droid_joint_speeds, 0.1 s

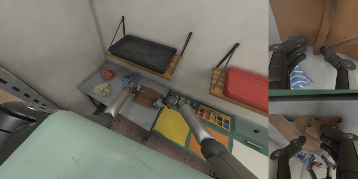R joints 31 10 -45 59 -38 -32 -92, 603 13 34, 32 42 -85, -95 20 -25, 30, tips 0 -25 145, 23 23 147, 0 23 147, -23 23 147. L joints 17 1 -1 67 -7 -61 0, 638 217 28, 36 -4 -93, -92 13 -37, 30, tips 0 24 145, 23 -23 147, 0 -23 146, -23 -23 147. Torso joints 869. Base. Head 23 54. Camera 120 28 845, 53 22 -81, 39 -92 0

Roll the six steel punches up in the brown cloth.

[-0.01, 0.00, 0.00, 0.01, 0.00, -0.01, 0.00, 0.76, 0.000, 0.000, 0.000, 0.000, 0.000, 0.000, 0.000, 0.000, 0.000, 0.000, 0.000, 0.000, 0.00, 0.00, -0.01, 0.00, 0.00, 0.00, 0.00, 0.76, 0.000, 0.000, 0.000, 0.000, 0.000, 0.000, 0.000, 0.000, 0.000, 0.000, 0.000, 0.000, 0.000, 0.000, 0.000, 0.00, 0.00, 0.00]
